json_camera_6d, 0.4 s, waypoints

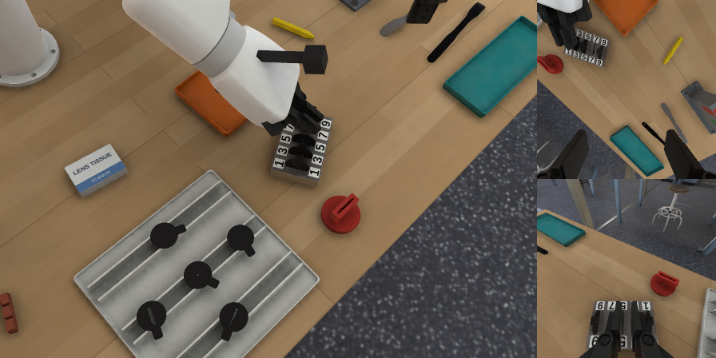R 50 -88 677, 70 47 55, -24 87 -44, 11. L 193 -256 638, -10 46 88, -8 -89 45, 89. Camera 668, 7 -43 -90
{"right": {"position": [0.050, -0.088, 0.677], "rotation": [0.677, -0.171, -0.716, -0.241, 0.868, -0.435], "gripper": 0.011}, "left": {"position": [0.193, -0.256, 0.638], "rotation": [-0.992, 0.024, -0.125, -0.078, -0.889, 0.451], "gripper": 0.089}}

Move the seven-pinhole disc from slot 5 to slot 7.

{"right": {"position": [0.052, -0.092, 0.682], "rotation": [0.675, -0.171, -0.718, -0.244, 0.867, -0.435], "gripper": 0.011}, "left": {"position": [0.193, -0.256, 0.638], "rotation": [-0.992, 0.024, -0.124, -0.078, -0.889, 0.451], "gripper": 0.089}}
